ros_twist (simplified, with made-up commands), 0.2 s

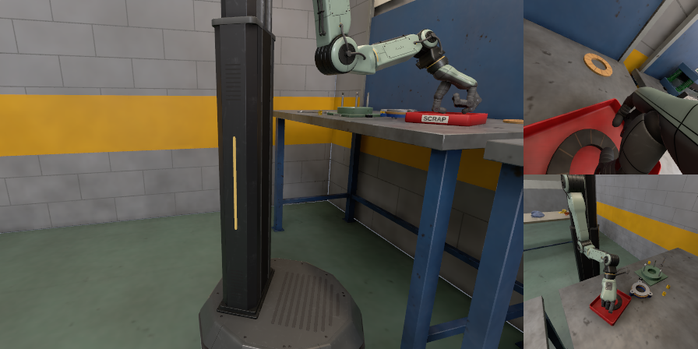R 537 250 890, 3 0 -100, 99 -11 3, 25, tips 22 25 129, 22 87 130, 8 52 89, -13 48 79. Base. Camera 151 -890 942, -24 94 -26, 97 25 1

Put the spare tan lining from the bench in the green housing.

twist: {linear: {x: 0.065, y: 0.029, z: 0.119}, angular: {x: 0.00, y: 0.03, z: 0.09}}
gripper: {position: 0.025}
thumb: {thumb_x: 0.000, thumb_y: 0.000, thumb_z: 0.000}
index: {index_x: 0.000, index_y: 0.000, index_z: 0.000}
middle: {middle_x: 0.000, middle_y: 0.000, middle_z: 0.000}
ring: {ring_x: 0.000, ring_y: 0.000, ring_z: 0.000}
cmd_vel: {linear: {x: 0.000, y: 0.000}, angular: {z: 0.00}}
